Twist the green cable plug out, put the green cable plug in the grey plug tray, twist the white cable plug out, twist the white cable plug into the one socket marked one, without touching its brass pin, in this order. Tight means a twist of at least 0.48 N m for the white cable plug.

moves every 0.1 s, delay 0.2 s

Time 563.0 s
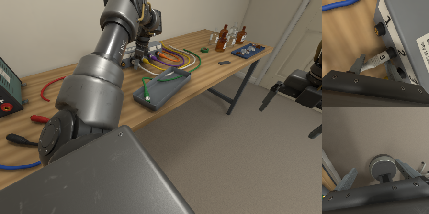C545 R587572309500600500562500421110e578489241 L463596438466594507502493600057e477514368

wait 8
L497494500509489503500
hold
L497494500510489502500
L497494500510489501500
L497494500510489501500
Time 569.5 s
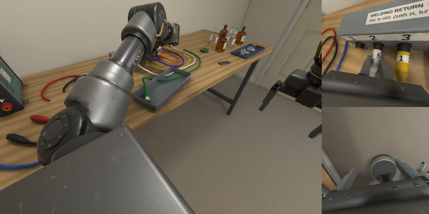C545 R587572309500600500562500421110e578489241 L462594440434573518568549554024e491525370

L500500499511500485500
L500500500511499485500
L500500500511499485500
L500500500512499485500
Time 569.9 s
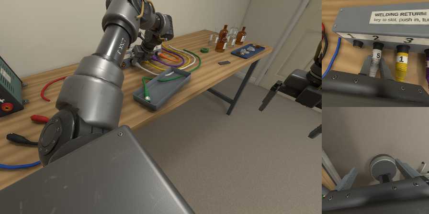C544 R587572309500600500562500421110e578489241 L462594440449580530576526560024e473513369

L500500500512499485500
L500500500511500485500
L500500500511500485500e448504494
L500500500511499485500
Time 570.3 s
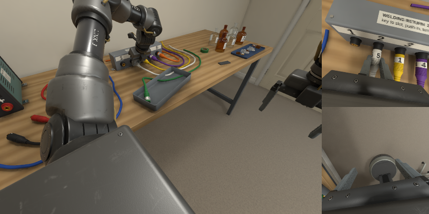C545 R587572309500600500562500421110e578489241 L463594440467583544579498562024e452509366

L500500500511499485500
L500499500511500485500
L500499500511500485500
L500499500511500485500
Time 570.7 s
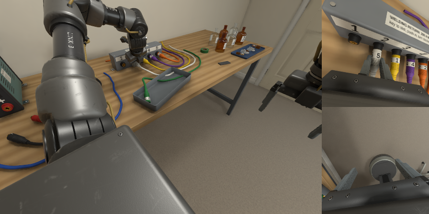C545 R587572309500600500562500421110e578489241 L463594440485580558575471559024e431515363

L500499501511500485500
L500499501511500485500
L501499501511500485500
L501499501511500485500
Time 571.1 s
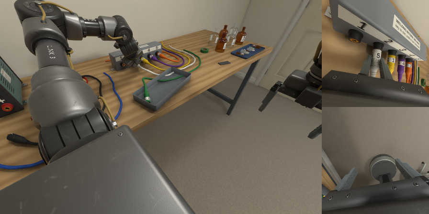C545 R587572309500600500562500421110e578489241 L463594441502570572566446552024e413527358

L501499501511500485500
L501499501511500485500
L501499501511500485500
L501499501511500485500
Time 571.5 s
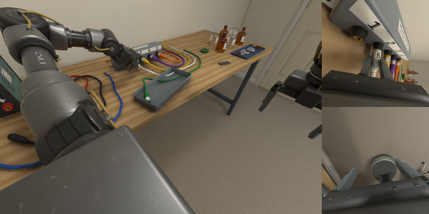C544 R587572309500600500562500421110e579489242 L464594441516555582552425540024e405527352

L501499501511500485500
L501499501511500486500
L501499501507499491500
hold
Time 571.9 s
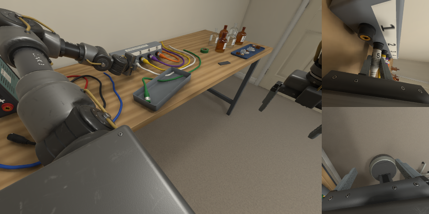C545 R587572309500600500562500421110e579489241 L464593441526536590534410526024e401529349

hold
hold
L501499499
L502500498
L504500495500501500500
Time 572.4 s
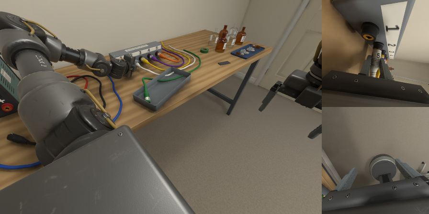C544 R587572309500600500562500421110e578489241 L464593441525533591531408525024e401530350

L506499492499501500500
L508499491498500501500
L506499490
L499499488
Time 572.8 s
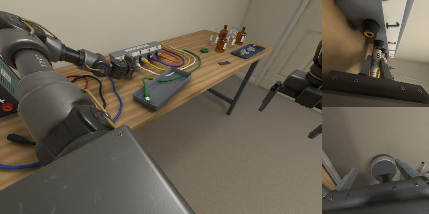C545 R587572309500600500562500421110e578489241 L465593439526534590532409525024e402530350

L490499485
L480499482
L473498481500501500500
L475498484
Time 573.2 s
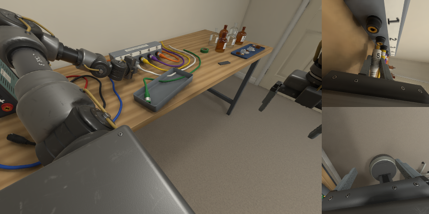C545 R587572309500600500562500421110e578489241 L463594433525535590533409526024e400525346

L482499489
L490500494
hold
hold
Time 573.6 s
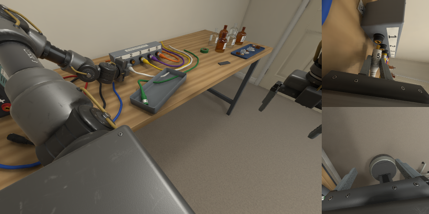C545 R587572309500600500562500421110e578489241 L454593428525535590533409526024e398521342

hold
L499499501501500498500
L497500503501500497500
L497500504501501497500
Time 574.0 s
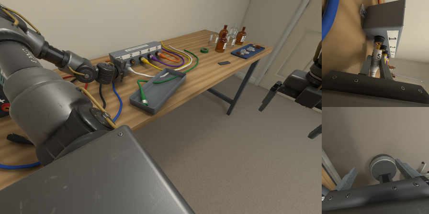C545 R587572309500600500562500421110e578489241 L454593427525535590533409526024e398521342

L498499503501501498500
L497499502501500500500
L496499503500499501500
L495499505
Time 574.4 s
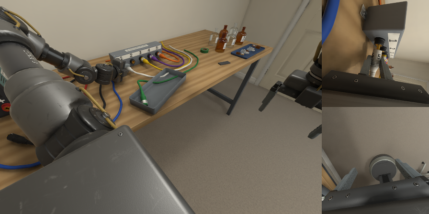C544 R587572309500600500562500421110e578489241 L453594429527533590531408525024e397522342

L494498506
L493499508
L492499509
R499500501 L491499509
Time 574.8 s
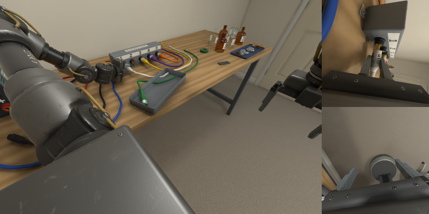C544 R587572309500600500562500421110e578489242 L453594429528534590531408526024e397522342

hold
hold
L495499503501499500500
L500499499500500499500
